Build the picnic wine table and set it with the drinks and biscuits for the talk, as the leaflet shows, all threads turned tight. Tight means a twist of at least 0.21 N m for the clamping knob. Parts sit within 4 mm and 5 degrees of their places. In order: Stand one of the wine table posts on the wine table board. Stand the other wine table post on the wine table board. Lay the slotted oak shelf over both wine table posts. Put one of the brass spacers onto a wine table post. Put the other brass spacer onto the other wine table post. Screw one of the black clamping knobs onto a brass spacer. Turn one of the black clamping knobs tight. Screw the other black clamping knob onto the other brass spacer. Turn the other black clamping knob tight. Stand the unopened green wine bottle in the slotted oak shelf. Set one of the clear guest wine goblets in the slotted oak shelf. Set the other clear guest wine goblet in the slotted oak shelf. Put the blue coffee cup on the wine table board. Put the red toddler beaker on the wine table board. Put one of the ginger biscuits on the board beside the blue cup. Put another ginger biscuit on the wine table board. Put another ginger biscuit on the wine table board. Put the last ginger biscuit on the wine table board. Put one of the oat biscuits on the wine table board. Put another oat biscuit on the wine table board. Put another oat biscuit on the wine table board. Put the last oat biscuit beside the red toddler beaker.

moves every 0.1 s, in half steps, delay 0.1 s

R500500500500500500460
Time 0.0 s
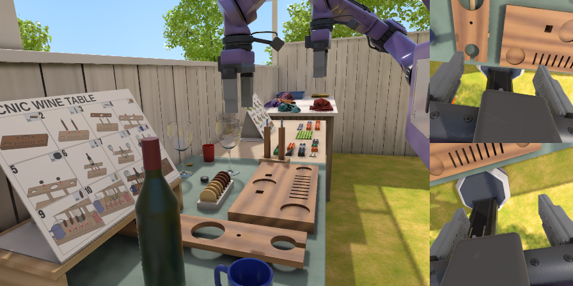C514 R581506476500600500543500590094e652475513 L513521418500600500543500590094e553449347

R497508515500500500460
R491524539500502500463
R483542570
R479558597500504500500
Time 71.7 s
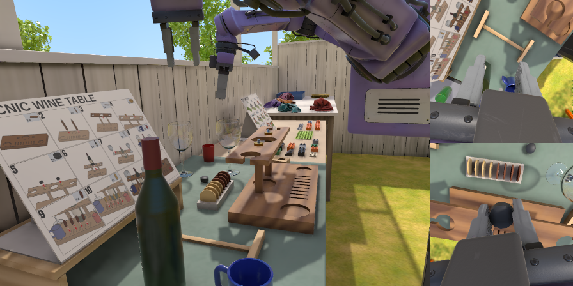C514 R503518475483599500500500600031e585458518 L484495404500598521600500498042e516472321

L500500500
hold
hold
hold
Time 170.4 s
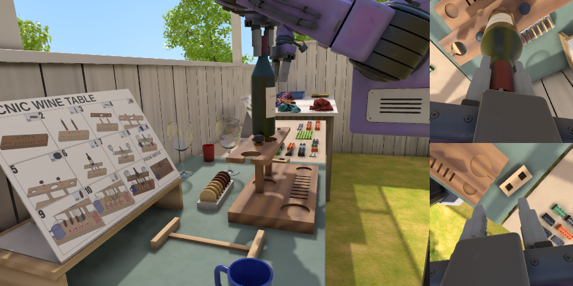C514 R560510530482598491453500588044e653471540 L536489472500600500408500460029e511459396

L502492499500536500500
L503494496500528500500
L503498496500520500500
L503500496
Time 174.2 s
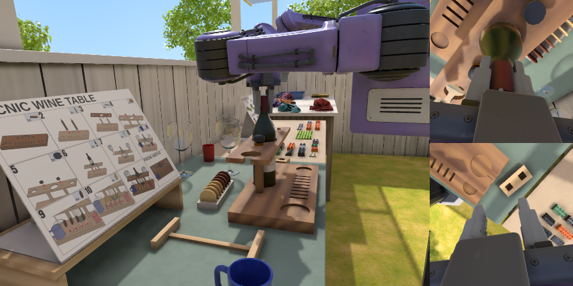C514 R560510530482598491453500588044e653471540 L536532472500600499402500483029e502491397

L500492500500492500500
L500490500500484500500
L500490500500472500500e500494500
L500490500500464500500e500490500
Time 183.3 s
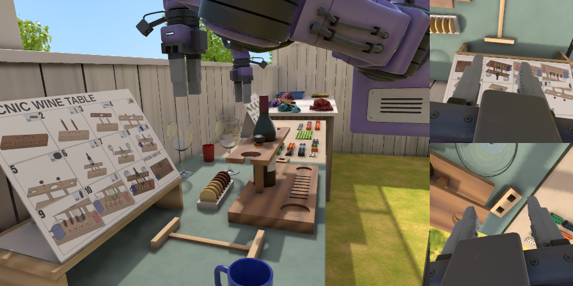C514 R526529533500600500467500595063e608458533 L485510403500600500456500410048e510481327

R500500500500500500496
hold
R500500500500500500496
hold
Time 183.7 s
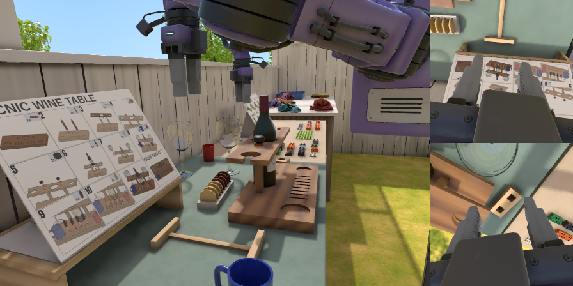C514 R526529533500600500467500595055e608458533 L484510402500600500456500410048e510481327

R500500500500500500496
hold
R500500500500500500496
hold
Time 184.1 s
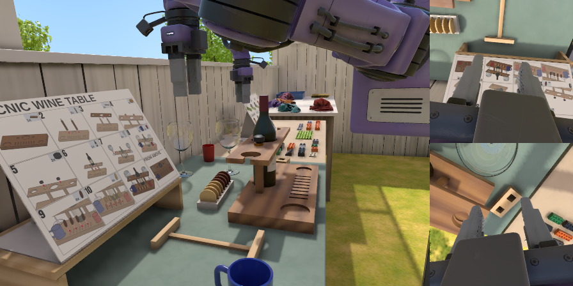C514 R526529533500600500467500595051e608458533 L484510403500600500456500410048e510481327

R500500500500500500496
hold
R500500500500500500496
hold
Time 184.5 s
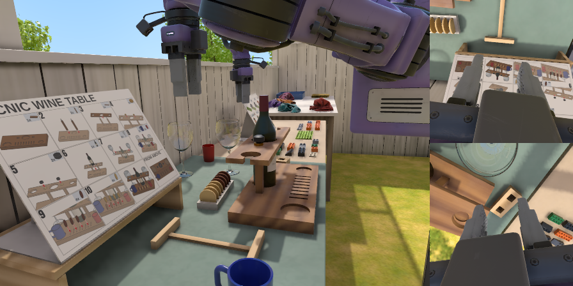C514 R526529533500600500467500595043e608458533 L485510403500600500456500410048e510481327

R500498500500500500496
hold
R500498500500500500496
hold
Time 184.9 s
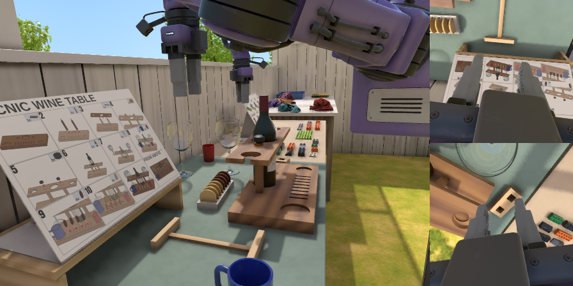C514 R526529533500600500467500595035e608458533 L484510402500600500456500410048e510481327

R500500500500500500496
hold
R502500499500500500496
hold
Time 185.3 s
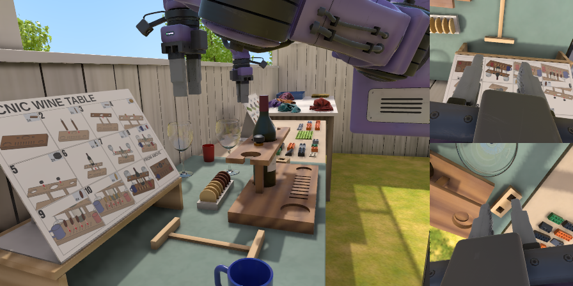C514 R525529533500600500467500595023e608457533 L484510402500600500456500410048e510481327

R500500500500500500496
R500500500
R500500500500500500496
hold
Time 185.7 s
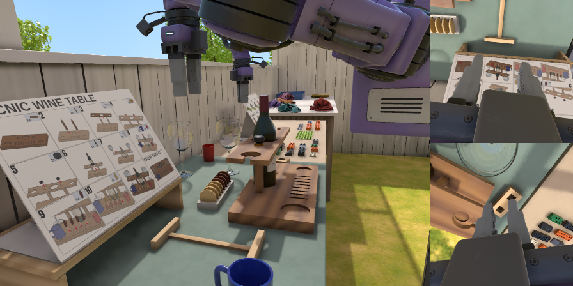C514 R526529533500600500467500595019e608457533 L485510402500600500456500410048e510481327

R500500500500500500496
hold
R500500500500500500497
hold
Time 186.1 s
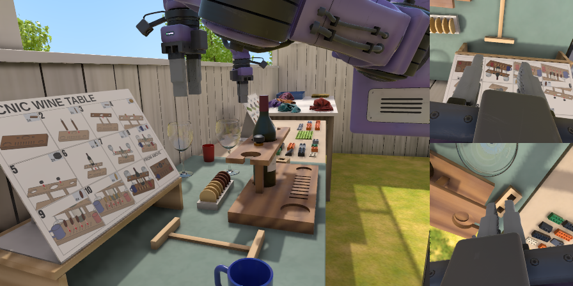C514 R526529533500600500467500595006e608457533 L484510402500600500456500410048e510481327

R500500500500500500497
hold
R500500500500500500540
R486502494500500500540
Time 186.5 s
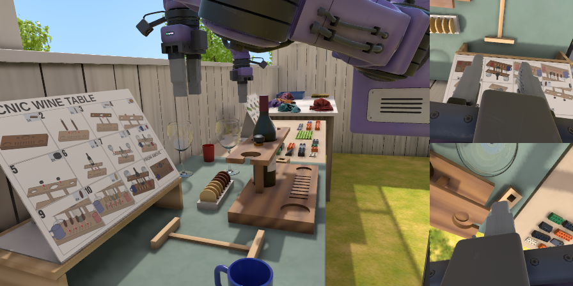C514 R526529533500600500467500595000e608457533 L484510402500600500456500410048e510481327

R465508485500498500540
R440516473500498500540
R424524464500498500540
R427526464500500500519
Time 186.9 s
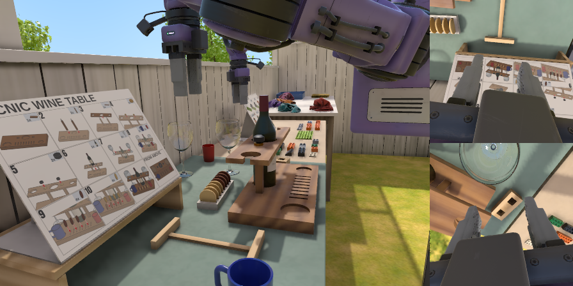C514 R519530530500600500467500594086e600459529 L485510403500600500456500410048e510481327

R439524471
R463516481
R482508492
hold
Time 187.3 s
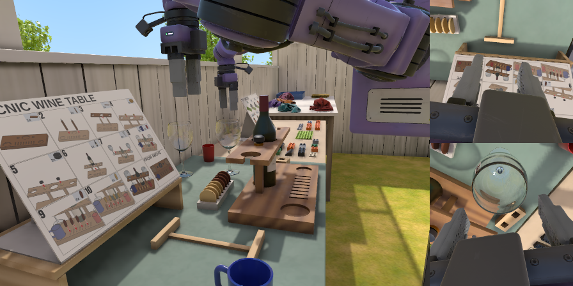C514 R510534525501600500467500594094e592461526 L484511402500600500456500410048e510481327

hold
hold
R499522498e499514507
R499544498
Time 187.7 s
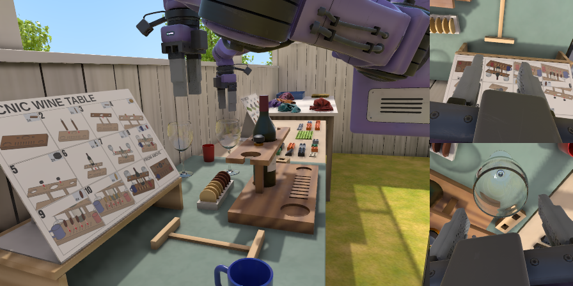C514 R509535525500600500467500594094e591461525 L484510402500600500456500410048e510481327

R499560498498500501500
R500558500
R500548500
R502536499501500502500
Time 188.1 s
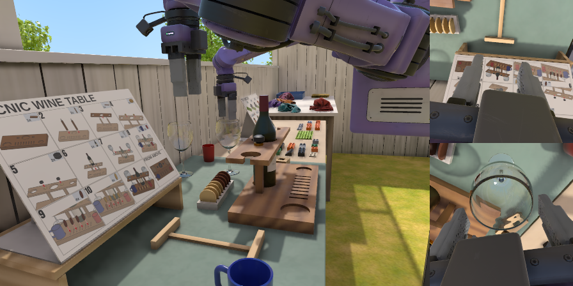C514 R509544525500600499467501594094e590466527 L484510403500600500456500410048e510481327

R500520500
hold
hold
hold
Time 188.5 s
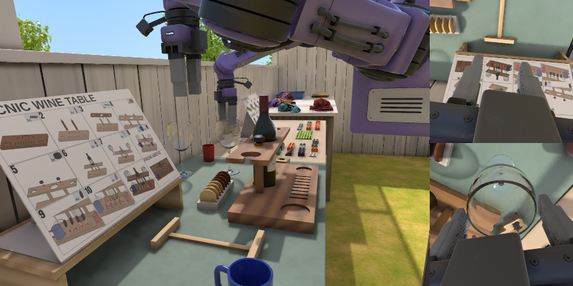C514 R509547525499600500467500594094e590467527 L484510402500600500456500410048e510481327

R500500500500500500496
hold
R502500499500500500496
hold
hold
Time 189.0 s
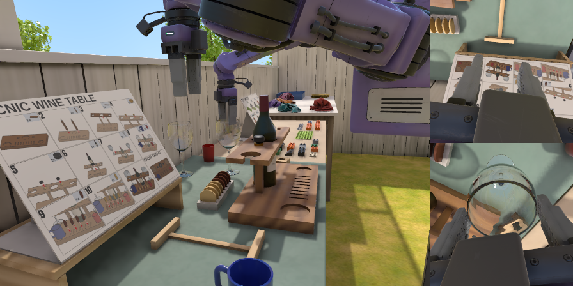C514 R509547525499600500467500594091e590466527 L484510402500600500456500410048e510481327

hold
R505478502
R513454507
R534430518
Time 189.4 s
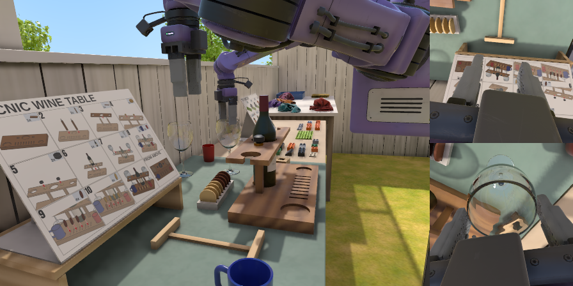C514 R510546525499600500467500594091e590466527 L484511403500600500456500410048e510481327

R558420528e565464524
R581422536
R593428543
R601434546
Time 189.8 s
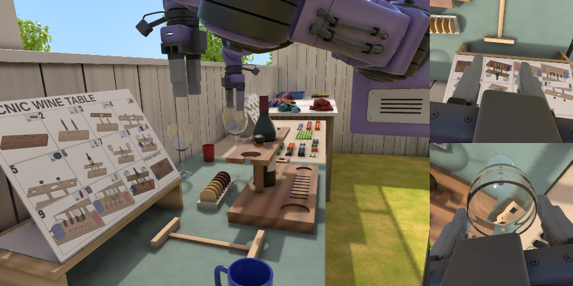C514 R521532531499600500467500594091e604459532 L484510402500600500456500410048e510481327

R605442544
R611450529e613490525
R616462513e617502524
R619476489e617512519
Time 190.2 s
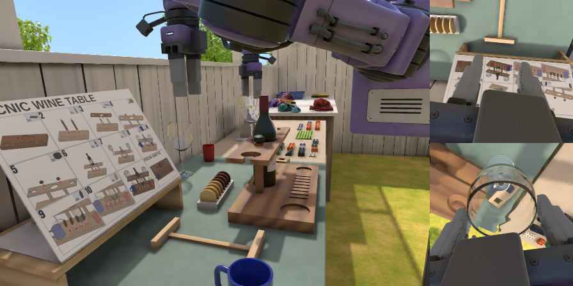C514 R539523536499600500467500594091e623456536 L484510403500600500456500410048e510481327

R613490469e610520514
R596500462
R571502464
R544502476
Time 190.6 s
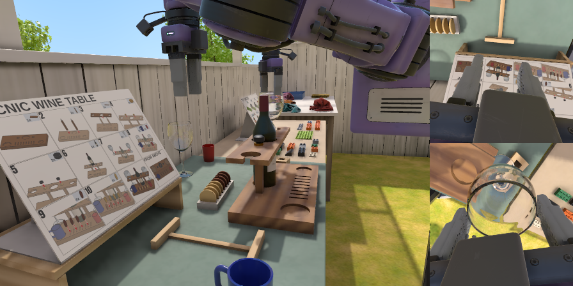C514 R555522532499600500467499594091e637459538 L485510403500600500456500410048e510481327

hold
R505500497499500498500
hold
hold
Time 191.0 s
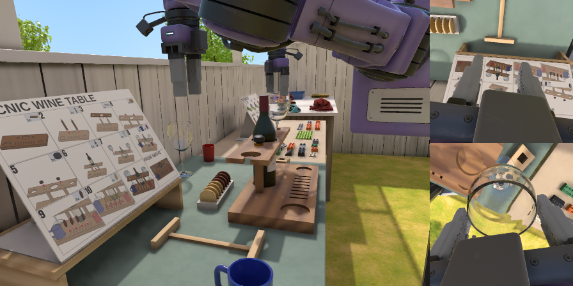C514 R558522530500600500467500594091e642461538 L484510403500600500456500410048e510481327

hold
R496500484
R490502469
R485500456
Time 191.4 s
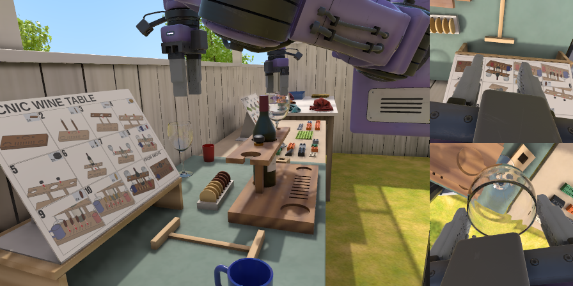C514 R558523529500600500467500594091e642460538 L485510403500600500456500410048e510481327

R482498453
R483496450
R483498450
R483502452e472486495
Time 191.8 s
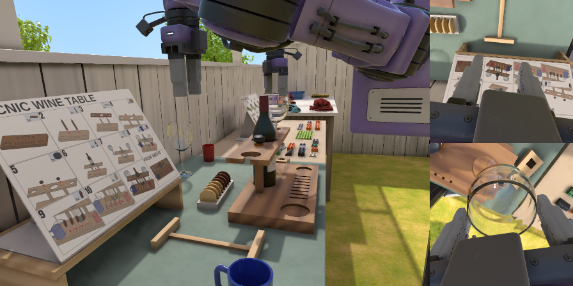C514 R555523521500600500467500594091e638457537 L484510402500600500456500410048e510481327

R483508455
R486518465
R492526477
R496528488
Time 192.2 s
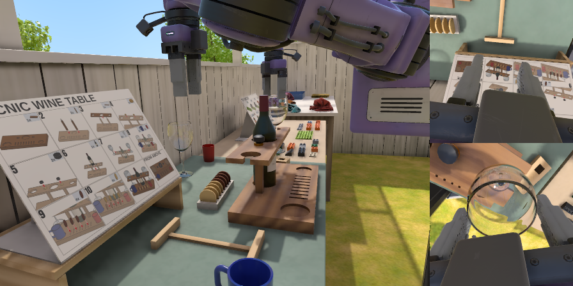C514 R552525514500600500467500594091e633454536 L484510403500600500456500410048e510481327

R500526496
R500522500
R502520499
hold
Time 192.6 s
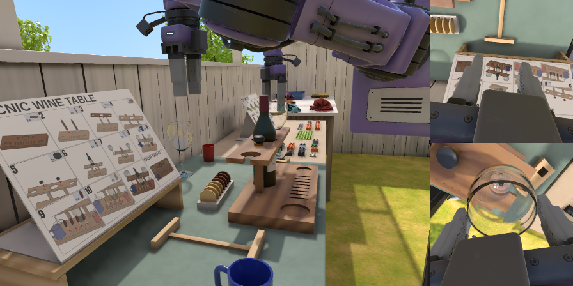C514 R552530513500600500467500594091e631455536 L485510403500600500456500410048e510481327

R502506499
hold
hold
R501504502500500500510
hold
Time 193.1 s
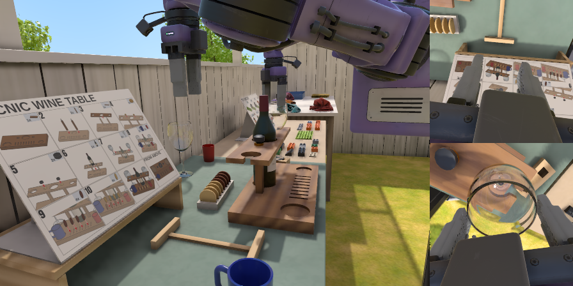C514 R552530513499600500467500594092e631455536 L484510402500600500456500410048e510481327

R500502500
hold
R500486500
R500466504
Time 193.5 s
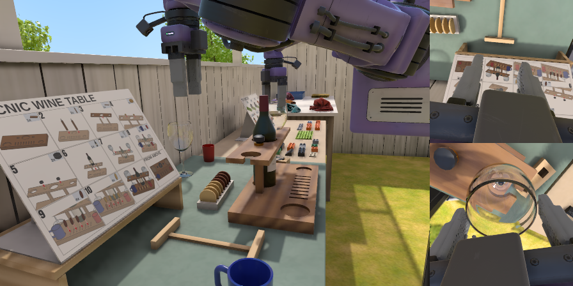C514 R552530513499600500467500594094e631455536 L484510402500600500456500410048e510481327

R496450522
R490446549
R482454580e506506503
R478470607e498516508
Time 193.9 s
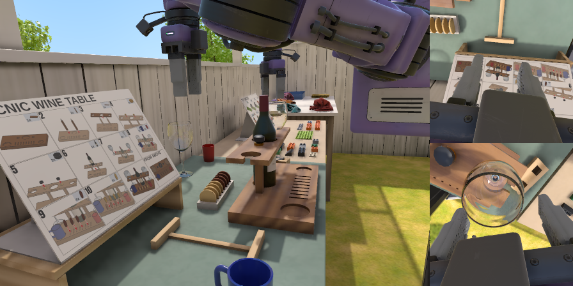C514 R551523518499600500467500594094e632454536 L485510402500600500456500410048e510481327

R476484624e490522512
R475492631e483520511
R477496619e480518509
R482498598
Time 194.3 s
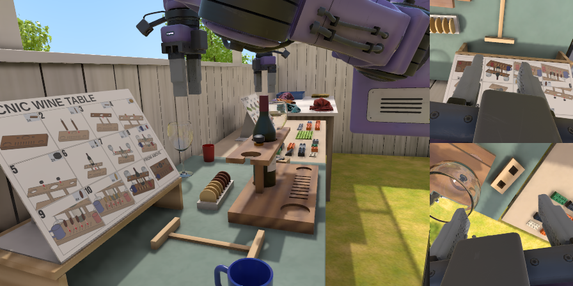C514 R547520538500600499467501594094e632457537 L484510403500600500456500410048e510481327

R488500567
hold
R497500515
R499500503
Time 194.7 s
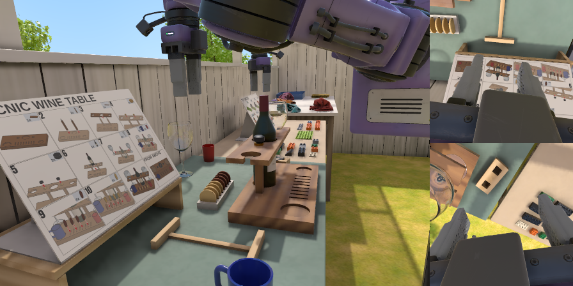C514 R545520549500600499467500594094e628459538 L484510403500600500456500410048e510481327

hold
hold
B500500503
B500500514
B500500529
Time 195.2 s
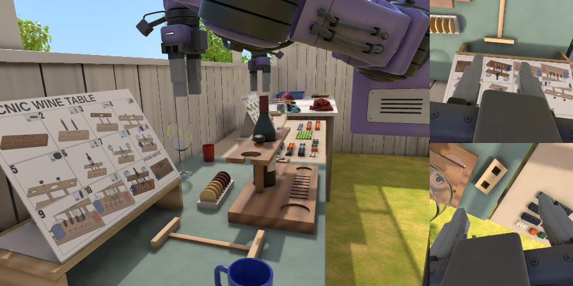C514 R544520549499600500466500594094e627459538 L485510402500600500456500410048e511481325

R496498497 L500500496 B500500544
B500500556
R495498496 B500500566
B500500573
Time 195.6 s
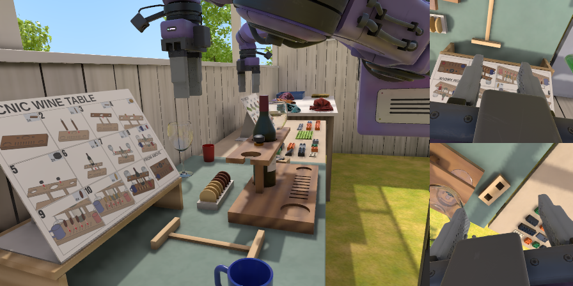C514 R526520538499600500454500589094e607459538 L487510384500600500469500405048e525481310

L501500497 B499500576
B499500575
R502500499 B499500572
B499500565
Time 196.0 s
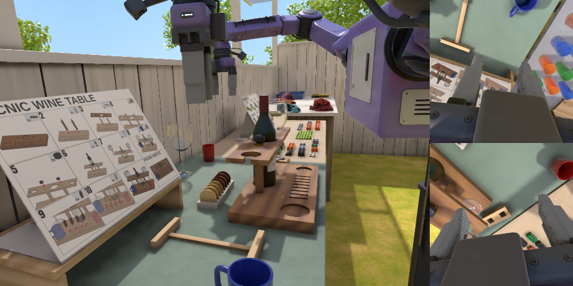C514 R501520516500600500436500577094e580459533 L496510357500600500490500401048e549481293

B499500555
R501500502 B499500542
R502500504 L500498504 B500500528
B500500512
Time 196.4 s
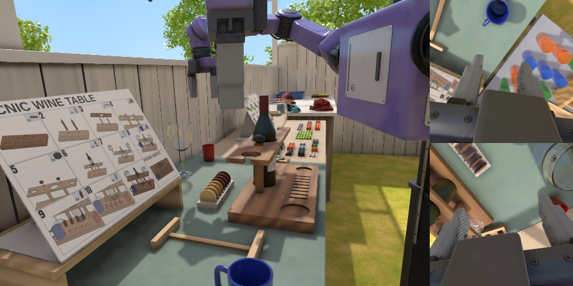C514 R487520497500600500425500566094e564458528 L505511340500600500505500400048e565481285

R503500505 L498498505
L498500505
R502500504
hold
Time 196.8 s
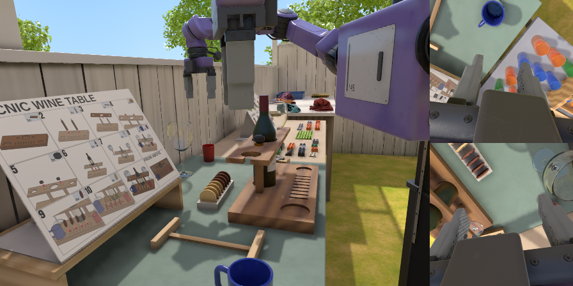C514 R486520496500600500424500566094e564459528 L506510339500600500506500400048e565481285

hold
hold
hold
hold
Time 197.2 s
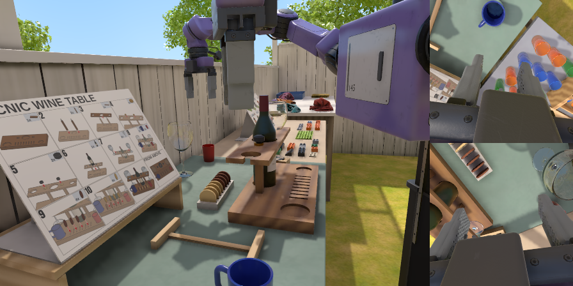C514 R486520496500600500425500566094e564459528 L506510339500600500506500400048e565481286

R486506516500504500500
R469512535500508500500
R447520558500512500500
R433526574499514498500
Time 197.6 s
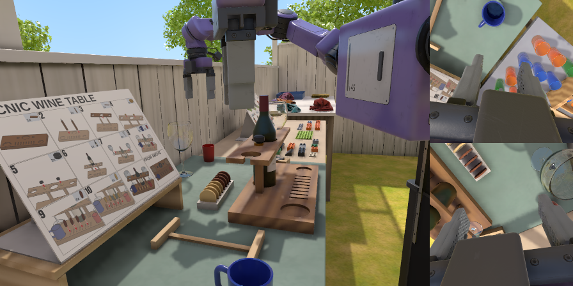C514 R483521500500600500426500567094e562460527 L506510339500600500506500400048e565481286

R425530585500516500500
R423534589500518500500
R426538587501520502500
R434544581501520502500
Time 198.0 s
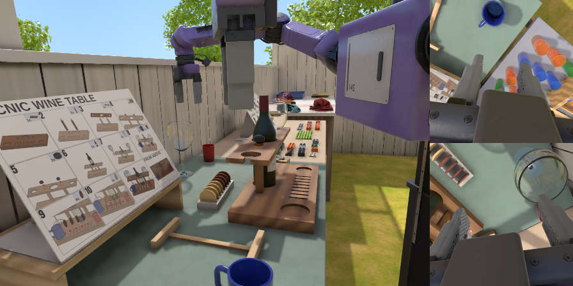C514 R473525512501600499432501573094e555462523 L506510339500600500506500400048e565481285

R449546566504518503500
R464544547504516503500
R480530526
hold
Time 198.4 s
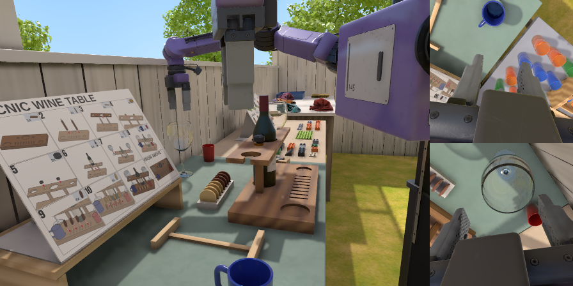C514 R463533524500600500441500581094e546470518 L506510339500600500506500400048e565481285

hold
hold
R500500500500500500500
hold
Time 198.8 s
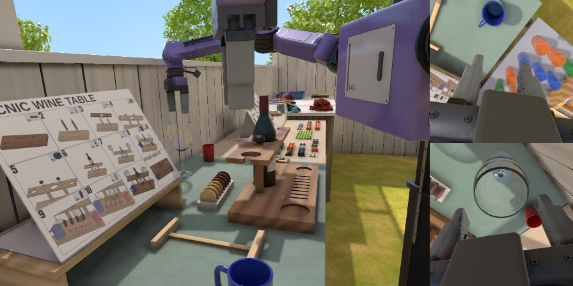C514 R462534525500600500442500581094e545470518 L506510339500600500506500400048e565481286

hold
hold
R500522500
R499542498e496520505
R500558500e494526506
